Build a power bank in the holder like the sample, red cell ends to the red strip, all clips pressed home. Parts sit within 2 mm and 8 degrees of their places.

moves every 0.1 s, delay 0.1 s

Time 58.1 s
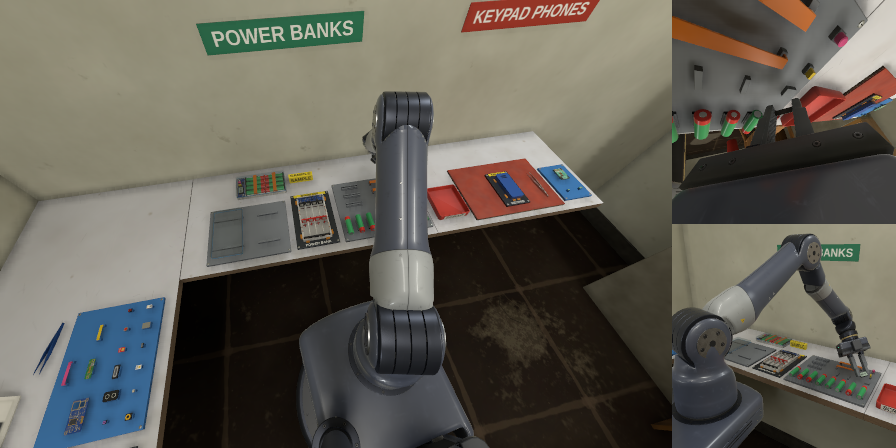C556 R567675400563573472549490586025e528575354

R508505503485499493500
R505505501492500497500
R502504500497500499500
R501504499
R500504499
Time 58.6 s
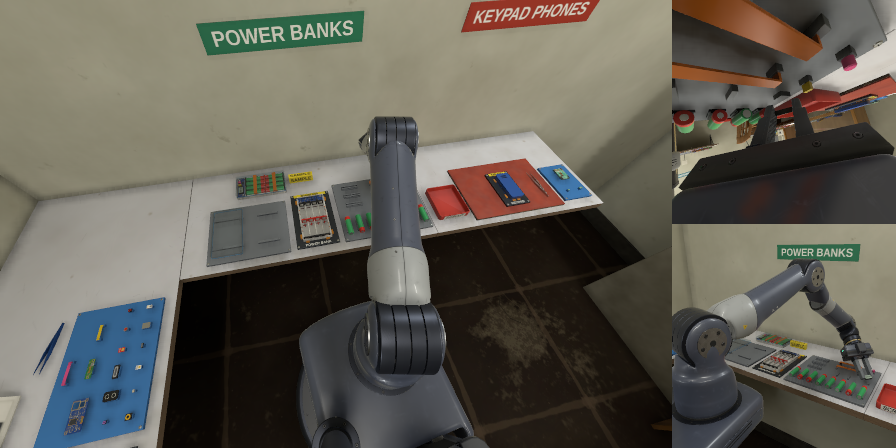C556 R570678401568563462548500588025e528586358

R500505499
R500507499
R500506499
hold
R500500499
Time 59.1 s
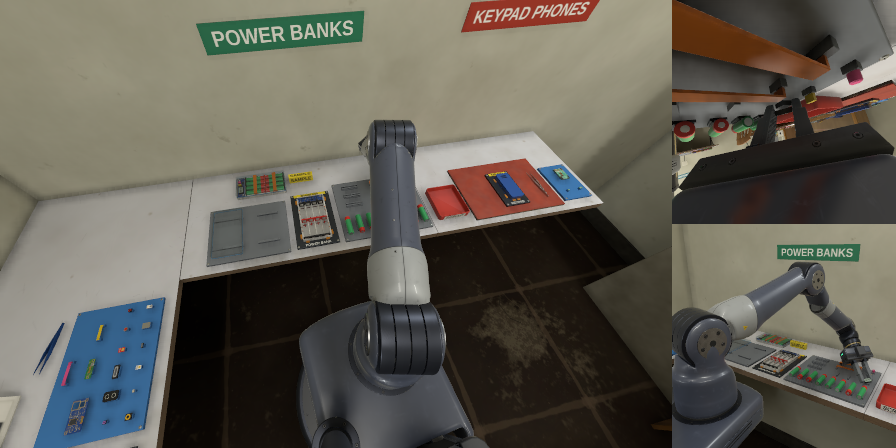C556 R570681401567564463548500587025e528588358

hold
hold
R500499499500500500510
R500499499500500500508
hold
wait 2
